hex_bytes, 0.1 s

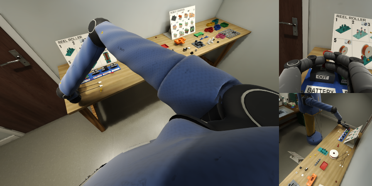R -583 638 613, -51 8 85, 85 -7 52, 0, tips 0 -12 160, 15 4 159, -15 10 161. Base. Camera 1560, 0 82 57, 100 0 0

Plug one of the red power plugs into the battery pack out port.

7EF7F580D800800800FFF800800800800800800800800800800800800
